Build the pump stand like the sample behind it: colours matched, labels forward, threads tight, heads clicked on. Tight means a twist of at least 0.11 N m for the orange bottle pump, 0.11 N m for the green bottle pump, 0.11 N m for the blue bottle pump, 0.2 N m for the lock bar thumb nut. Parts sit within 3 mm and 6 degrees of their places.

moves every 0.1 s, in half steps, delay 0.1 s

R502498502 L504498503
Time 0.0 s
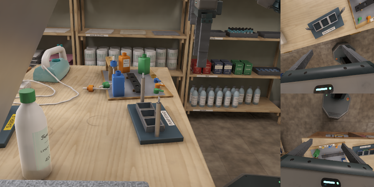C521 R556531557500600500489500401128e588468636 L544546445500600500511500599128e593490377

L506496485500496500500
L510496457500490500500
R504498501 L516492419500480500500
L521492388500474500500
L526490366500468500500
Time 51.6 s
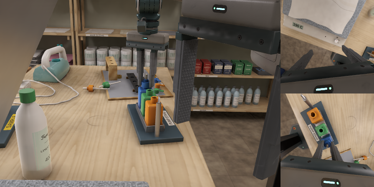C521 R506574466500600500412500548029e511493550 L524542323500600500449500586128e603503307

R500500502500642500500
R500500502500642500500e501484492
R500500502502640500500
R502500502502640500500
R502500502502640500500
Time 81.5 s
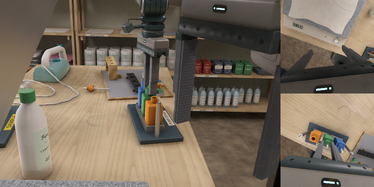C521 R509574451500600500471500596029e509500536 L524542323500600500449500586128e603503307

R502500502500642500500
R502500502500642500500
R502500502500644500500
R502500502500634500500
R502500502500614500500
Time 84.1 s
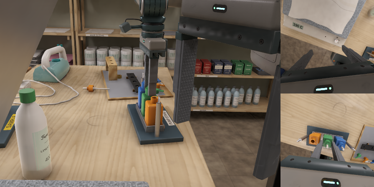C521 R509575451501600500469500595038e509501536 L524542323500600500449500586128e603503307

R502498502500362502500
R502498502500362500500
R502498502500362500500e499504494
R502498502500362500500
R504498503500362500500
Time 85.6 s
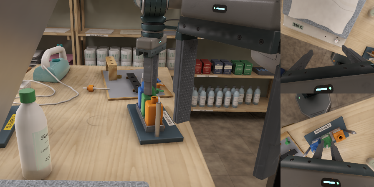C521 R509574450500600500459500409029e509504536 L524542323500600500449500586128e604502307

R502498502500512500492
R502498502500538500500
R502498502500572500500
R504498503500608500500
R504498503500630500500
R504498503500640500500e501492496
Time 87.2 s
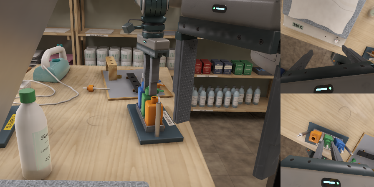C521 R509575450499600500469500595029e509501536 L524542323500600500449500586128e603503307

R504500503500642498500
R504498503500642498500
R504498503500642500500
R504498503500626500500
R504498501500604500500
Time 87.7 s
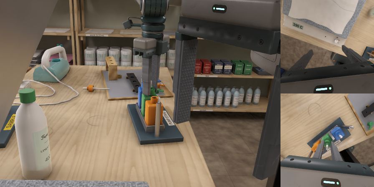C521 R509575451500600500574500568029e510499536 L524542323500600500449500586128e603503307

R502498502500568498500
hold
R502498502
hold
hold
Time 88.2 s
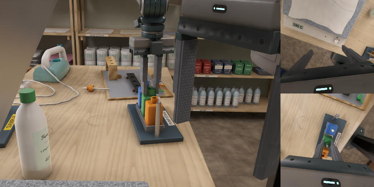C521 R509575451500600500594500535029e510499535 L524542323500600500449500586128e603503307

R504498503500500500510
hold
hold
hold
R502498502500486500500
R502498502498450500500
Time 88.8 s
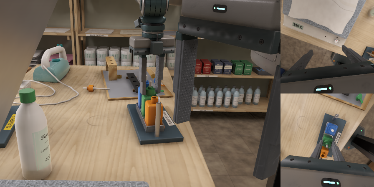C521 R509575451500600500594500535039e510499535 L524542323500600500449500586128e603503307

R502498502498412500500
R502498502500382500500
R502498502500370502500e499506494
R502498500500364502500
R502498500498362500500
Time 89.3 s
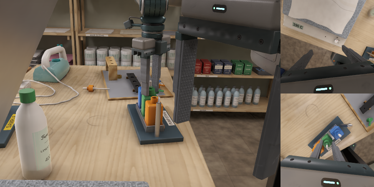C521 R509575451500600500549500587039e509500535 L524542323500600500449500586128e603502307

R504500503500362500500
R502500502500362500500
R502498502500362500500
R502498502500362500500
R502498502498362500500
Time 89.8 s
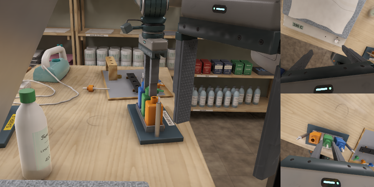C521 R509575451500600500461500592039e509501535 L524542323500600500449500586128e603502307

R502498502498362500500
R502498502498362500500
R502498502500362500500
R504498503500364500500
R504498501500364500500
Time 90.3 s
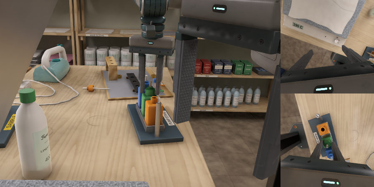C521 R509575451500600500400500505039e509503536 L524542323500600500449500586128e603502307

R504498501500362500500
R502498502500364500500
R502498502500370500500
R502498502500392500496
R502498502500432500500
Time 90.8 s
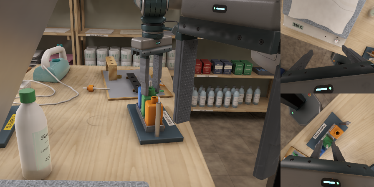C521 R509575450500600500441500419039e509504536 L524542323500600500449500586128e603502307

R502498502500468500488
hold
hold
hold
R502498502498510500500
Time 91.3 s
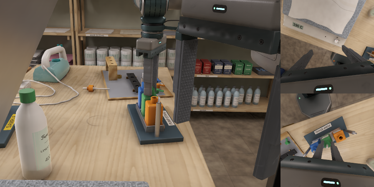C521 R509575451500600501459501409029e509504536 L524542323500600500449500586128e603502307

R502498502498532502490e500496498
R502498502500562502500
R504498501500594500500
R502500500500618500500
R502500502500632500500
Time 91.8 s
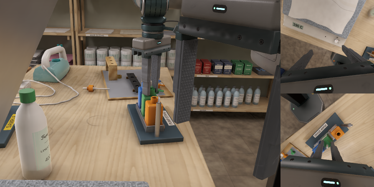C521 R509575450500600500422500438029e509504536 L524542323500600500449500586128e603503307

R502500502500636500500
R502498502500638500500
R502498502500638502500e500492498
R504498503500638502500
R504498503500638502500
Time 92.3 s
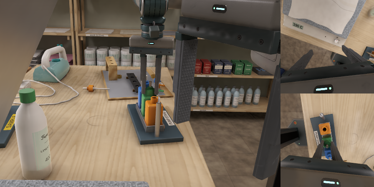C521 R509575450500600500406500533029e509503536 L524542323500600500449500586128e603503307

R502500502500638500500
R502500502500638500500
R502500502500636498500
R504500503500630500500e501490496
R504498503500614500500
